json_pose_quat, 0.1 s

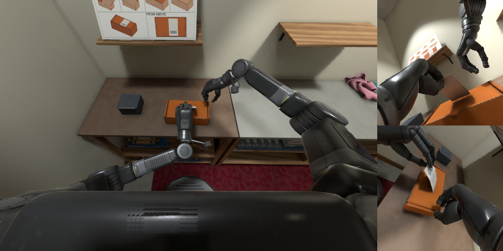R 541 -117 895, 0 0 -100, 25 97 0, 18, tips 15 30 124, 21 63 125, 4 63 125, -12 64 122, -28 66 110. L 467 2 916, 92 -1 -38, -38 0 -92, 0, tips 16 -44 122, 21 -55 125, 4 -57 125, -13 -53 122, -27 -55 109. Base. Head 0 58. Camera 68 -1 1410, 52 0 -86, 0 -100 0
{"right": {"position": [0.541, -0.117, 0.895], "rotation": [0.000, -0.124, -0.992, 0.000], "gripper": 0.018, "thumb": [0.015, 0.030, 0.124], "index": [0.021, 0.063, 0.125], "middle": [0.004, 0.063, 0.125], "ring": [-0.012, 0.064, 0.122], "little": [-0.028, 0.066, 0.110]}, "left": {"position": [0.467, 0.002, 0.916], "rotation": [0.391, -0.586, 0.590, -0.395], "gripper": 0.000, "thumb": [0.016, -0.044, 0.122], "index": [0.021, -0.055, 0.125], "middle": [0.004, -0.057, 0.125], "ring": [-0.013, -0.053, 0.122], "little": [-0.027, -0.055, 0.109]}, "base": [0.000, 0.000, 0.000], "head": [0.000, 1.013]}

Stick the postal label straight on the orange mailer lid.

{"right": {"index": [0.021, 0.064, 0.126], "middle": [0.004, 0.064, 0.126], "ring": [-0.013, 0.064, 0.122]}, "left": {"position": [0.492, -0.010, 0.903], "rotation": [0.414, -0.592, 0.567, -0.396], "gripper": 0.001, "thumb": [0.017, -0.049, 0.120], "index": [0.020, -0.052, 0.124], "middle": [0.004, -0.056, 0.125], "ring": [-0.013, -0.052, 0.122]}}
